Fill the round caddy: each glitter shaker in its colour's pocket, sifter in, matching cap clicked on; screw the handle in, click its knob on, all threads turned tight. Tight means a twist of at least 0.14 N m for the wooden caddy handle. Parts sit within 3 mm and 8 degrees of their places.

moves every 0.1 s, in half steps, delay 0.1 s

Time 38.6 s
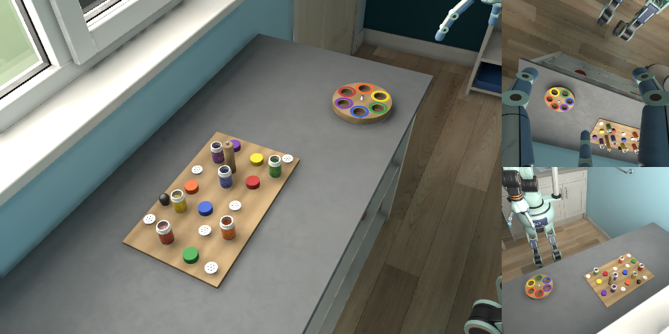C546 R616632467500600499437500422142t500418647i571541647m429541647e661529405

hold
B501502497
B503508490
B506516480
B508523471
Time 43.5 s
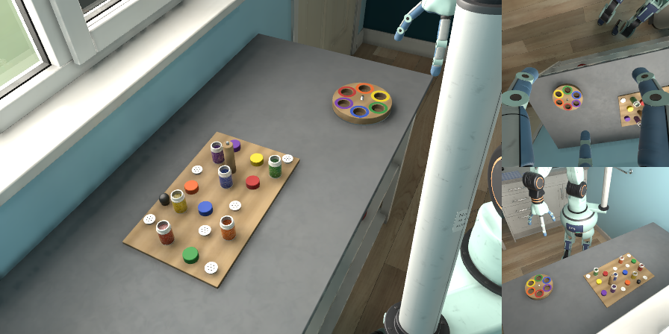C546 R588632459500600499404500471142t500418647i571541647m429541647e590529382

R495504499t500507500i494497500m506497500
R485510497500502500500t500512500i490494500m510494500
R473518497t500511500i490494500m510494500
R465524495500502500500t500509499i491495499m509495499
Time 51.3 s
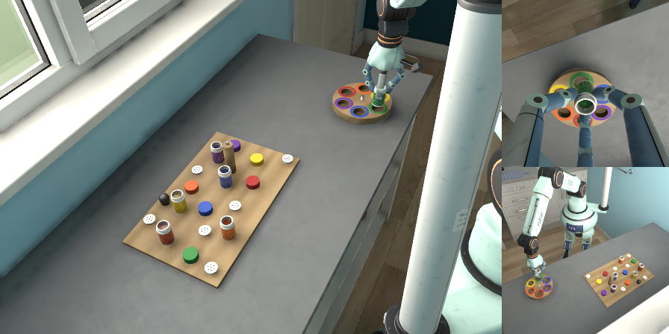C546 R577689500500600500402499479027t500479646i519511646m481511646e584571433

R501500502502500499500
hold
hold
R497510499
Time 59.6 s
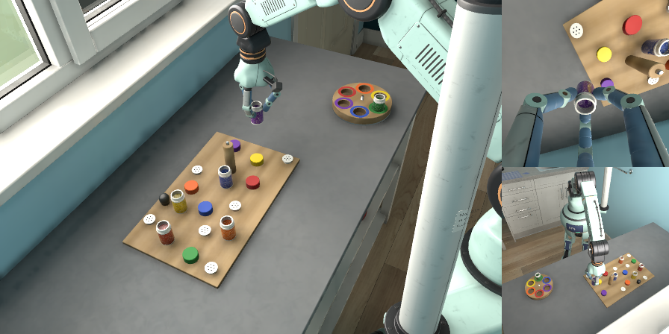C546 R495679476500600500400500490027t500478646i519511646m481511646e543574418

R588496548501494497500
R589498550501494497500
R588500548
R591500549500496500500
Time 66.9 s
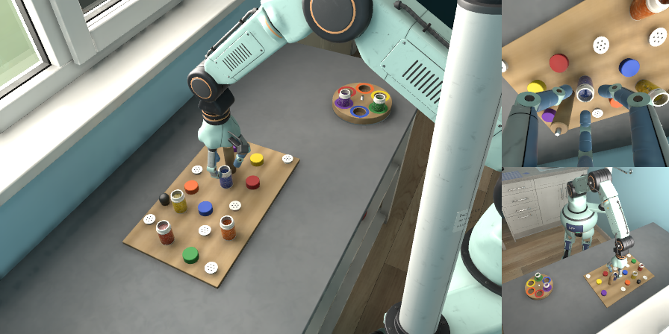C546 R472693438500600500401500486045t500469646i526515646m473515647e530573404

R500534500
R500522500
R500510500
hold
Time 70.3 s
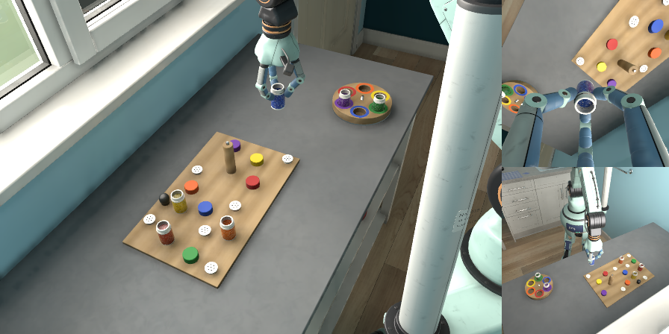C546 R508655462500600500405500531028t500478646i519511646m482510646e557549404

R589500557499518498500
R590500558502518499500
R587500558502516499500
R590498558502516499500
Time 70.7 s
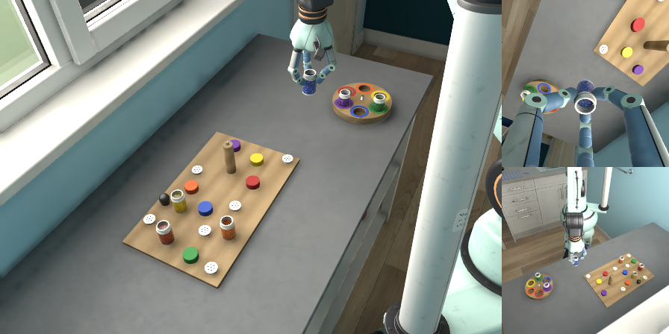C546 R528655474500600500410500544028t500478646i519511646m482510646e565549409

R586500556500518500500
R588500555499518498500i487492494m513493494
R590500558501518497500
R586504556502518499500
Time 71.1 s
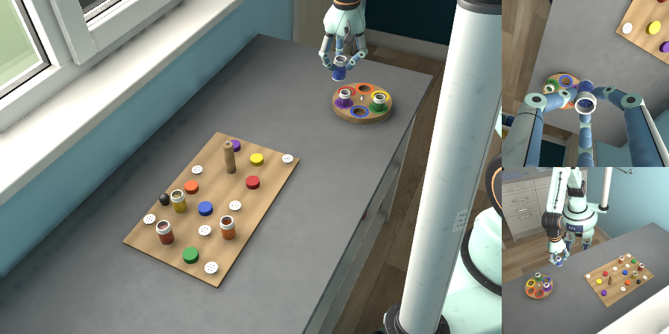C546 R548655487500600499417500555028t500478646i519510646m482510646e572551414

R574520547502516499500
R557540538500514500500
R537568527500514500500
R524590516502516499500
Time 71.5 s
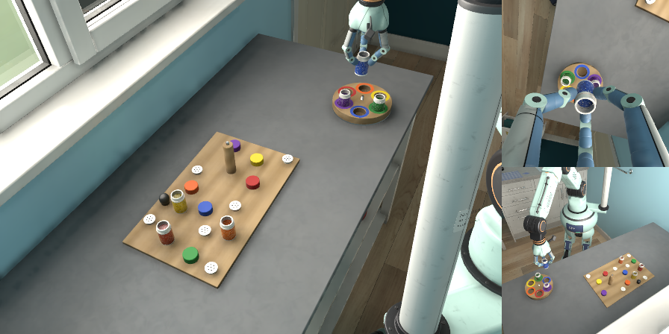C546 R562661497500600500424500565028t500478646i519510646m482511646e578556421

R511590507502516499500
R505578501502514499500
R500554500502508499500
R500534500500506500500
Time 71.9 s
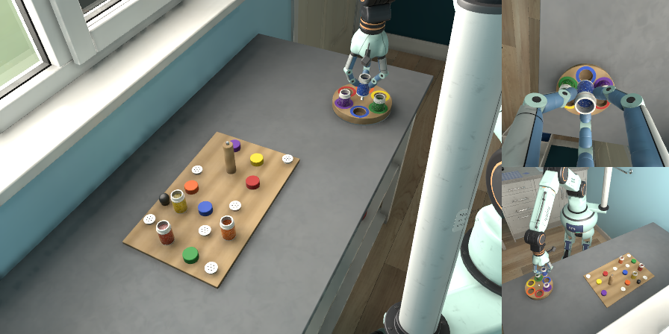C546 R565680498500600500432501573028t500478646i519510646m482511646e578565429

R500516500
hold
hold
R500510500
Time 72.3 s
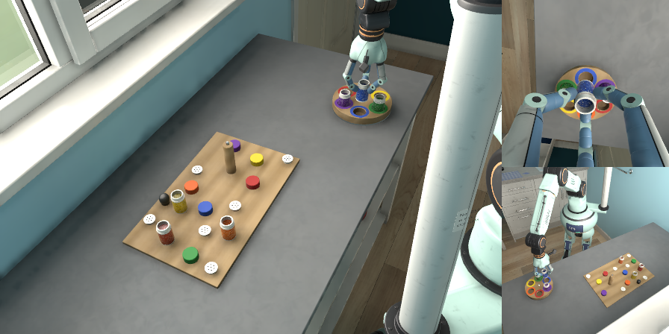C546 R565683498500600500433501574028t500478646i519510646m482511646e578567430

R500524500
R498538501
R498544501502500499500
R498542501
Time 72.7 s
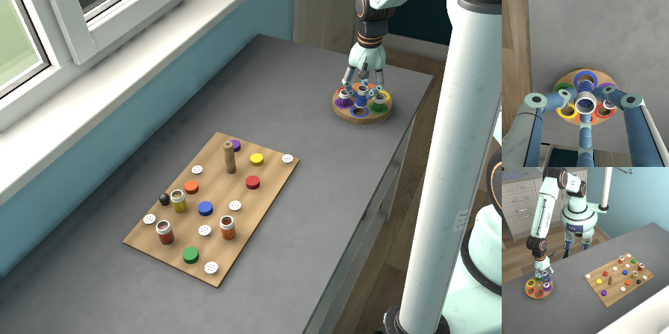C546 R564689498500600500433501574028t500478646i519510646m482511646e578570432

R499538498
R500530500
R500524500
R500516500
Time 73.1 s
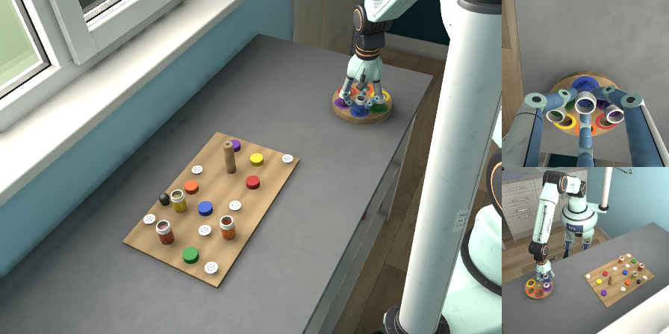C546 R564697498501600500433500574028t500478646i519510646m482511646e577576435

R500510500
R500506500
hold
hold
R500500500
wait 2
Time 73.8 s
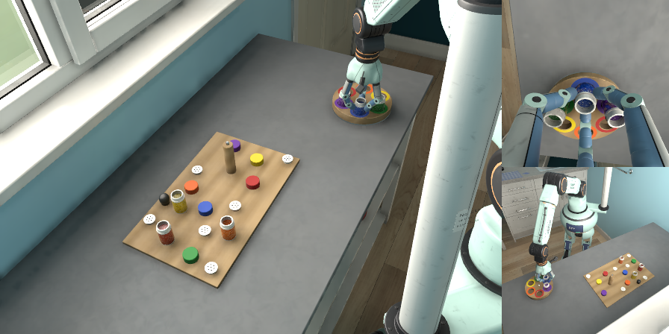C546 R564698498501600500433500574028t500478646i519510646m482511646e577576435

hold
Rt500506498i492496497m507495497
Rt500501500i499499500m501499500
Rt500498500i502501500m499501500
Rt500496500i503502500m497502500
Rt500493500i506504500m493504500
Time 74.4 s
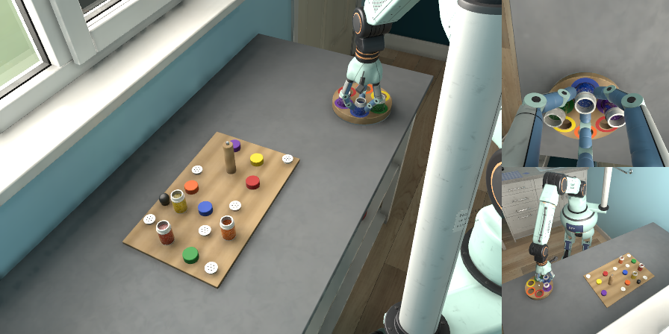C546 R564698498501600500433500574031t500476646i520511647m480511647e577576435

Rt500493500i506504500m492504500
Rt500496500m495503500
hold
R500494500
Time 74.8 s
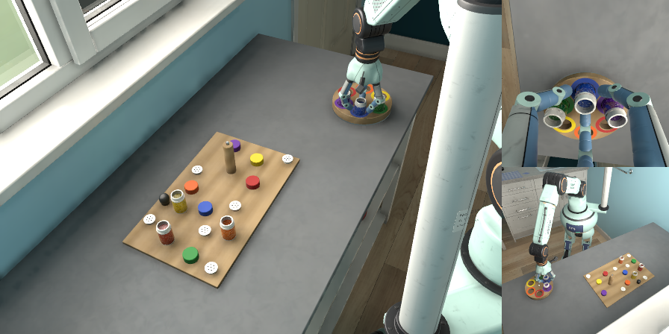C546 R564698498501600500433500574045t500469646i526515647m474515647e577576435

R500480500
R495464491500498500500
R480454474500492500500
R461450458500486500500
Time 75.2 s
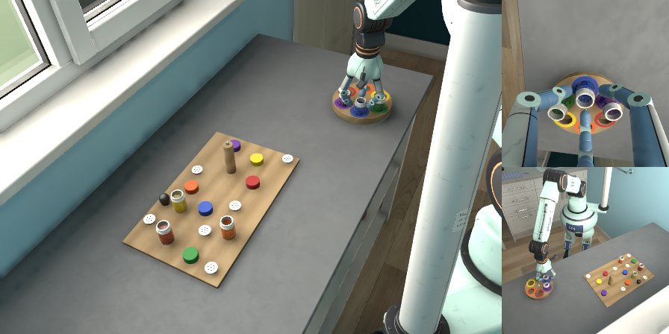C546 R563693497501600500432500573046t500469646i527515647m474515647e577573434

R444460440498480501500
R434474427497478499500
R429484423499478498500
R429490423500480500500
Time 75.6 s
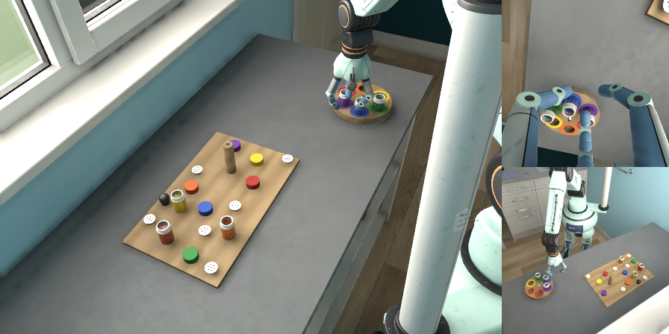C546 R551685483501600500422501562046t500469646i527515647m474515647e572563425

R428496421498480501500
R428500421498478501500
R428502421498478501500
R428504421498480501500
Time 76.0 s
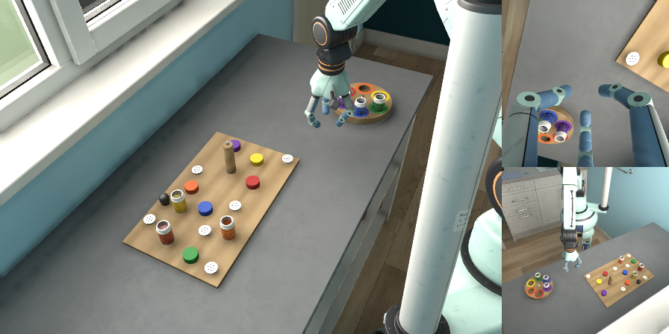C546 R535684466501600501413500549046t500469646i527515647m474515647e564556417

R428504421498480501500
R428504421498478501500
R428504421500478500500
R427506420500478500500
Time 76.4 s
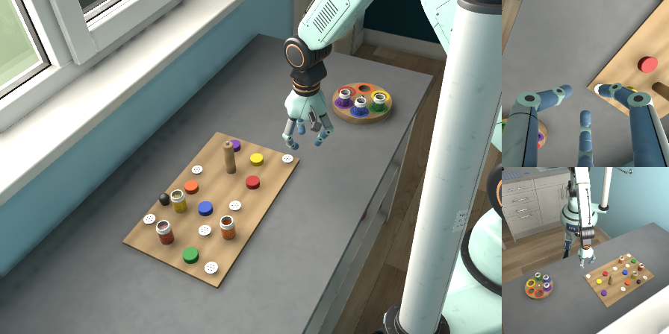C546 R518685446501600501405501532046t500469646i527515647m474515647e554554408

R428506421498480501500
R430506420498480501500
R428504421498478501500
R428504421498478501500
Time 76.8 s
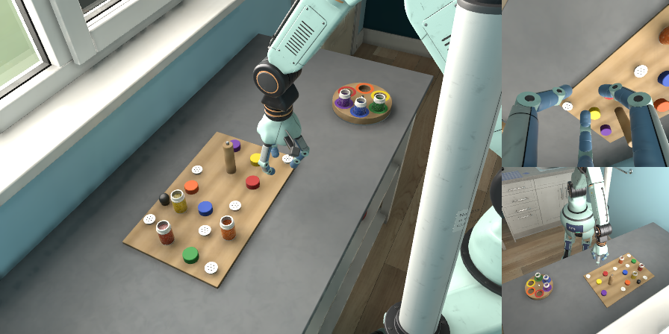C546 R502687429501600501401501517046t500469646i527515647m474515647e545554400

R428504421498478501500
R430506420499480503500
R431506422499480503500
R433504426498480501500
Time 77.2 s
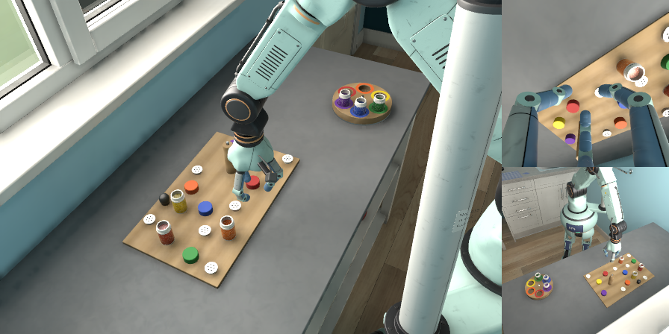C546 R488688414500600501400500503046t500469646i527515647m474515647e538555394

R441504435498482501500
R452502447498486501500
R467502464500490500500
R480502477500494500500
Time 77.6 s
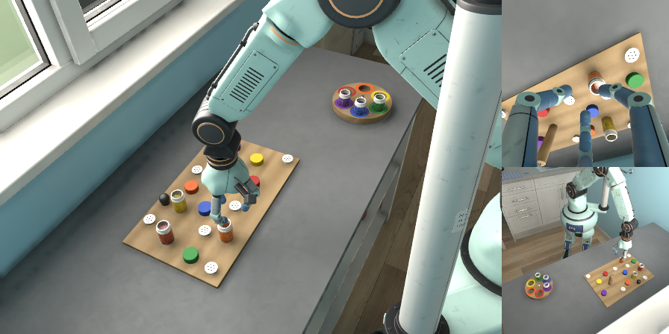C546 R476688401500600500400501491046t500469646i527515647m474515647e531558387

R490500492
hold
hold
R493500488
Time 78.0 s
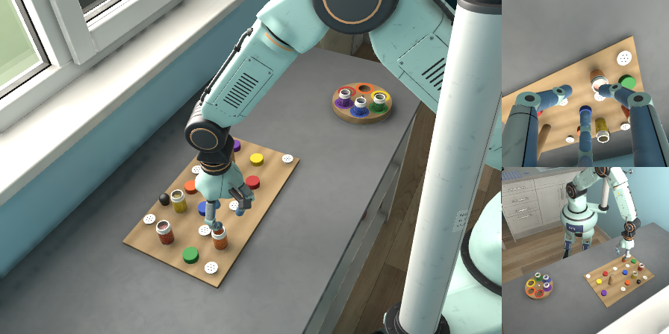C546 R475688399500600500401501489046t500469646i527515647m474515647e529559385

R485500474
R483500471
R484500477
R490500487
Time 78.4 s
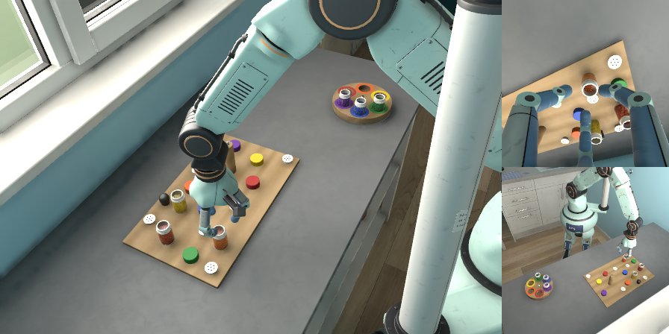C546 R472688394501600501401501489046t500469646i527515647m474515647e528560383

R498500497498500501500
hold
hold
R500514500
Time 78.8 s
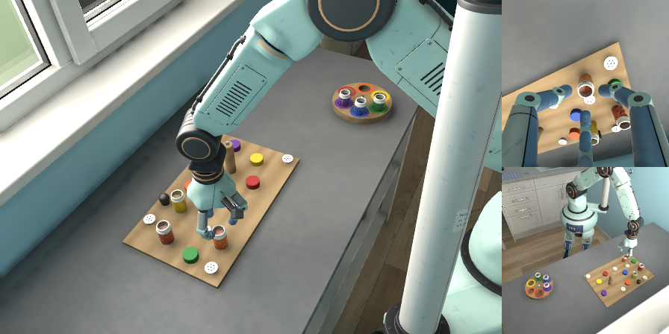C546 R471688393500600500401500489046t500469646i527515647m474515647e527560383

R500528500
R500538500
R500542500
R500534500
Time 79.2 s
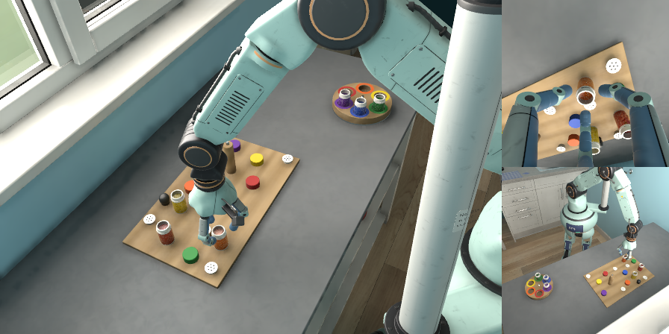C546 R471695393500600500401500489046t500469646i527515647m474515647e525563383

R500522500
hold
R500502500
hold
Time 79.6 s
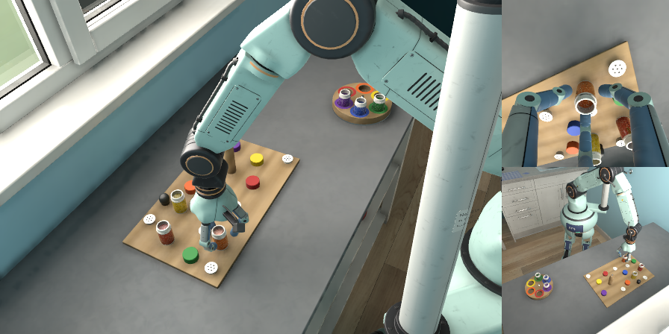C546 R471699393500600500401500489046t500469646i527515647m474515647e522566384

hold
Rt500505500i496498500m505497500
hold
Ri496498500
Rt500505500i496498500m505497500
Ri496498500m505497500
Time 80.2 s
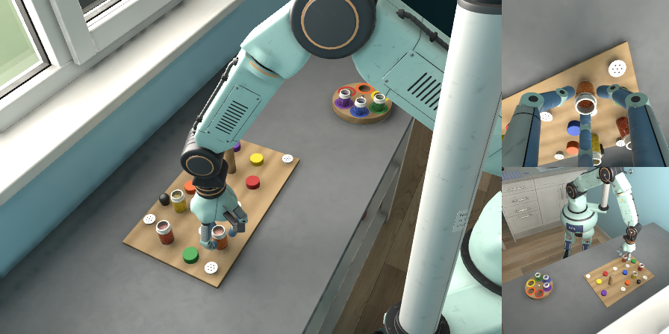C546 R471699393500600500401500489036t500474646i523513647m478513647e523566384

Rt500504500i496498500
Rt500505500i496498500m505497500
Rt500502499i497498499m504498498
Rt500506497i492495496m509495495
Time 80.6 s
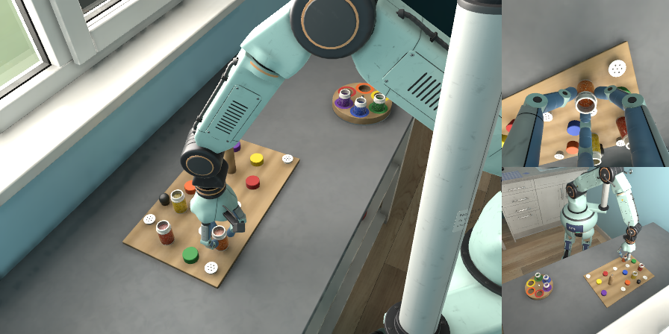C546 R471699393500600500401500489030t500478647i521512647m481511648e523566384

Rt500510495i487492493m514492492
R501492502t500511495i486492493m514492493
R503476501t500509497i489494495m511493495
R514462515t500507497i491496496m509495496
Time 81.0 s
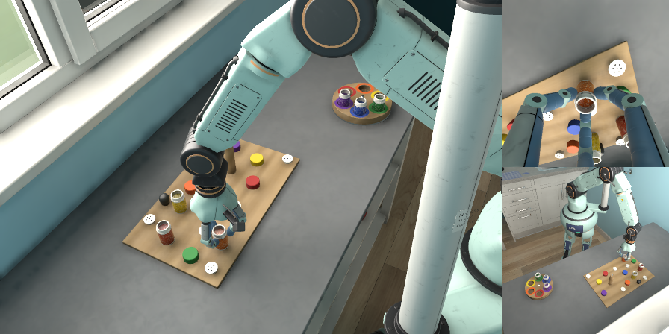C546 R471697393500600500401500489027t500478646i520511646m482510646e523566384

R532458542500498500500
R550460566
R561470580500498500500i491495496m509494496
R567478586502498499500
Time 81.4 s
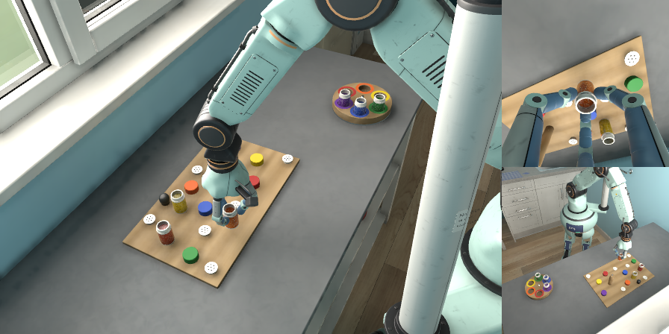C546 R481688406499600500401499488028t500478646i520511646m482511646e533557389

R567484586
R568488588502498499500t500508497i489494495m511493495
R569490589t500509496i487493494m512492494
R568492588499498498500t500510496m513492494
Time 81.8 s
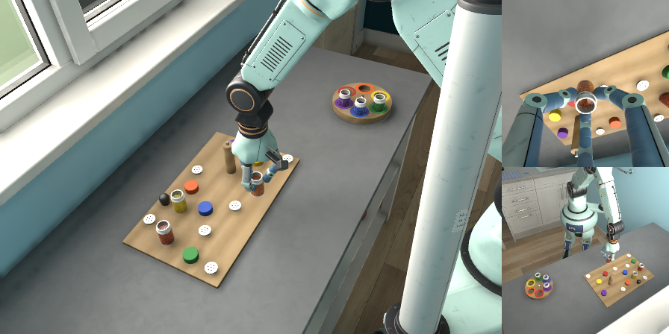C546 R494686423499600500401499486028t500478646i520511646m482510646e540555396

R568492588
R568492588502498499500t500508497i489494495m511494495
R567492586t500507498i491495496m509495496
R567494586502498499500t500508497i490494495m510494495
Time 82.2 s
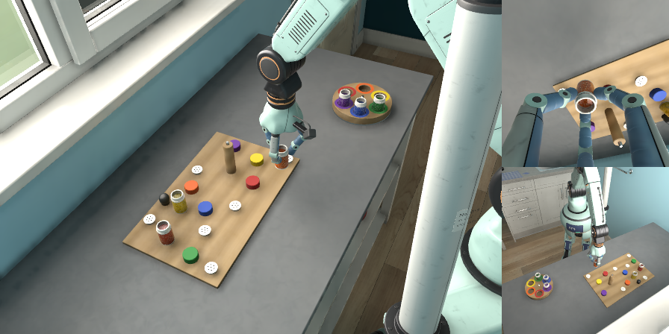C546 R509684442499600500401499485028t500478646i520511646m482510646e549554404

R569494589502498499500t500507497i491495496m509495496
R569494589t500508496i490494495m510494495
R569492589502498499500t500507497i491495496m509495496
R567494586m509494496
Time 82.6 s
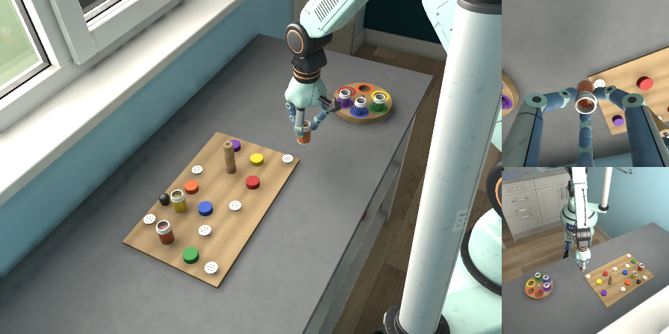C546 R524683461499600500401499484028t500478646i520511646m482510646e558555412

R568494588501498497500
R568494588t500508497i490494496m510494495
R567494586502498499500i491494496
R567494586t500507498i491495497m509495496
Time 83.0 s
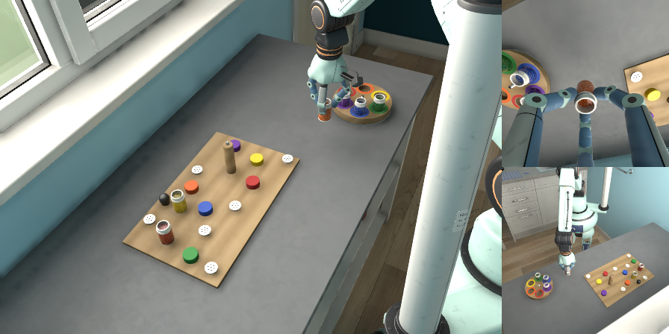C546 R538681480500600499402500482028t500478646i520511646m482510646e565560420

R570496587502498499500i491495496
R567496586t500508497m509494496
R567496586502498499500
R567498586
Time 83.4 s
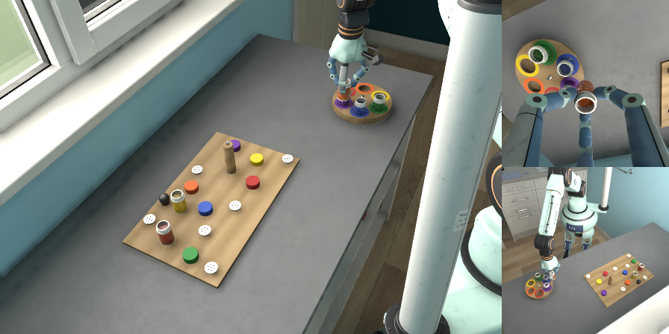C546 R553680499500600500402500481028t500478646i520511646m482510646e572567429

R568500588500498500500t500509496i489494495m511493495
R564504581t500508497i491494496m509494496
R557508573502498499500t500509497i489493495m511493495
R541510555t500510496i488493494m512493494
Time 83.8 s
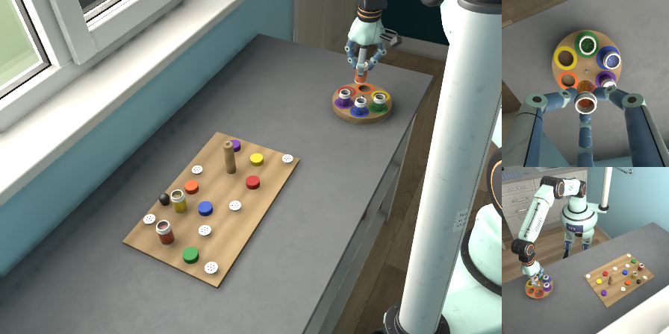C546 R568681517500600499402499479028t500478646i520511646m482510646e579581438

R528514537i487492494m513492494
R516510519
R504504507t500507497i492495496m509495496
hold
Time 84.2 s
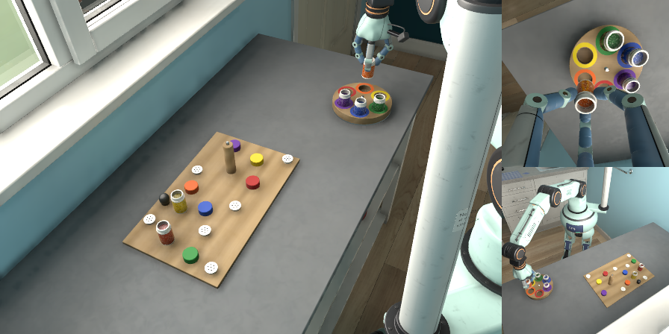C546 R573683524500600500402500479027t500478646i520511646m482510646e583592443

hold
hold
R500512500
R498526501
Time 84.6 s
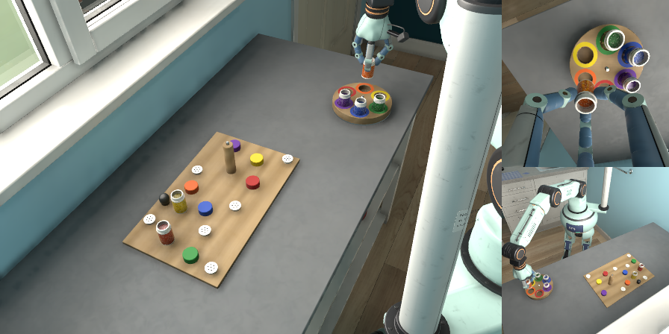C546 R573683524500600500402500479028t500478646i520511646m482510646e583592443

R497538502
R498542504502500499500
R499542503
R500538500
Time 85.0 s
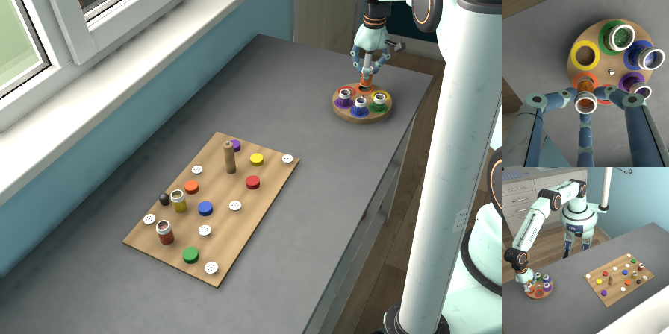C546 R573691525500600501402500479028t500478646i520511646m482510646e582597444

R500532500
R500522500
R500516500
R500512500
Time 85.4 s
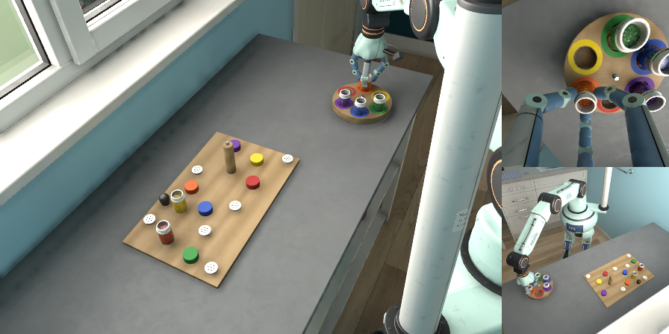C546 R573698525500600501402501479028t500478646i520511646m482510646e582601445

hold
Rm508494496
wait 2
Rt500504498i496498498m504497498
Rt500501500i500500501m501500500
Rt500498500i502501500m498501500
Rt500496500i504502500m497502500
Rt500493500i506504500m492505500
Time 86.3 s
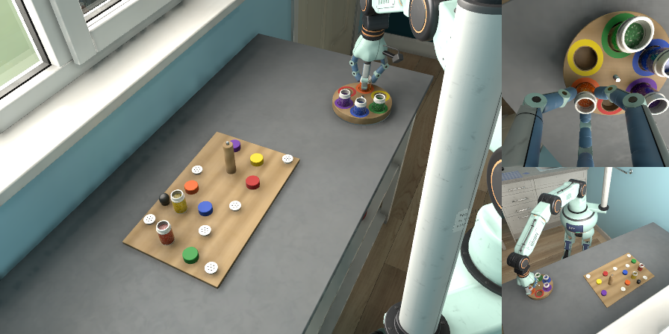C546 R573698525500600501402501479030t500477646i521512646m481511647e582602445

Rt500493500i506504500m492505500
Rt500496500i503502500m495503500
hold
R500490500
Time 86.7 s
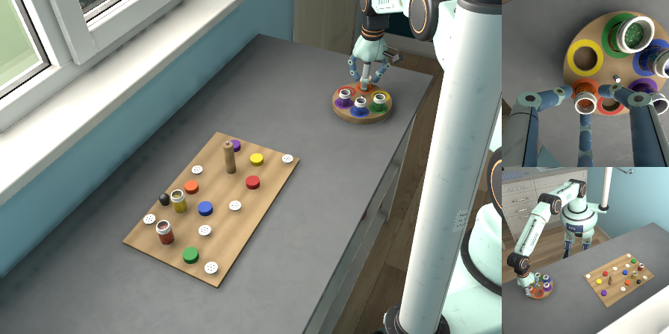C546 R573699525500600501402501479045t500469646i527515646m474515647e582602445

R500474500
R495456496
R485442486500504500500
R464440470500510500500
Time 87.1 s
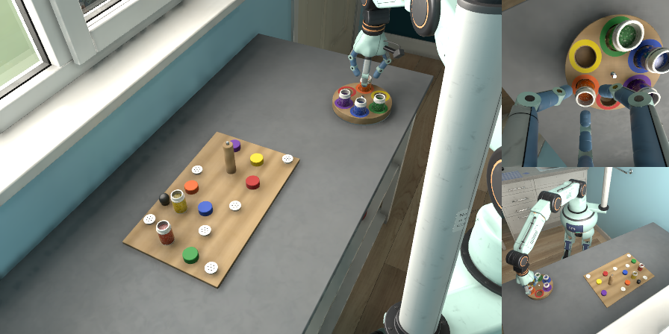C546 R572693525500600501402501479045t500469646i527515646m474515647e582598444

R441454451498512501500
R424468438498510501500i500500501
R417476433498510501500
R415482430498512501500
